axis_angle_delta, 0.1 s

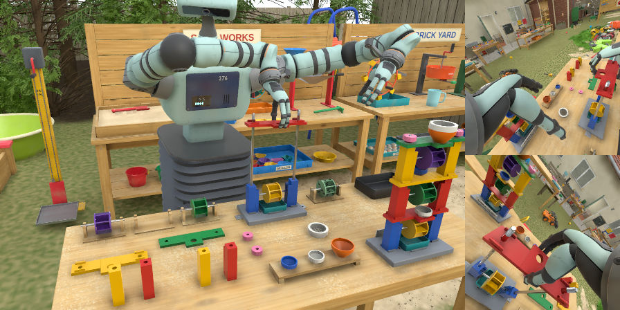R 398 111 307, 3 -1 -100, 100 -6 3, 51, tips 12 2 104, 18 65 105, 4 66 105. L 475 334 381, -27 -42 -87, -84 54 0, 81, tips 13 10 103, 18 -89 104, 3 -90 105. Base. Camera 1275 -373 594, -87 34 -37, 36 93 1

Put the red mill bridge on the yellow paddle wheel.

right position: 0.0 0.0 -3.2; rotation: 0.48 0.81 -0.35 0.1; gripper: 3.6; thumb: 0.1 1.6 0.0; index: -0.1 -0.9 -0.1; middle: 0.0 -0.6 -0.1
left position: 0.1 0.0 0.0
base: 0.0 0.0 0.0
